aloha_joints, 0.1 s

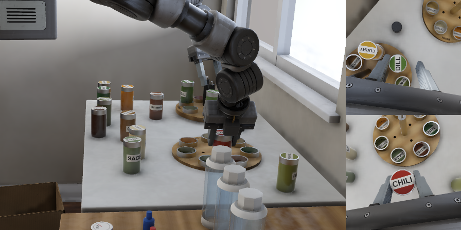R joints 91 74 -119 85 -44 33 -148, 461 -499 106, 15 54 -83, 96 -27 0, 43. L joints 94 -4 -122 63 -35 18 -88, 631 -75 137, 11 -42 -90, -97 -25 0, 56. Torso joints 749. Camera -64 -1497 514, 35 89 -30, 93 -36 5
[1.638, -0.061, -2.127, 1.095, -0.614, 0.322, -1.529, 0.51, 1.583, 1.298, -2.078, 1.482, -0.771, 0.570, -2.582, 0.39, 0.749]

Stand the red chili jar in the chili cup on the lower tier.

[1.673, 0.011, -2.068, 1.368, -0.623, 0.158, -1.448, 0.56, 1.615, 1.281, -2.004, 1.632, -0.793, 0.457, -2.412, 0.32, 0.748]
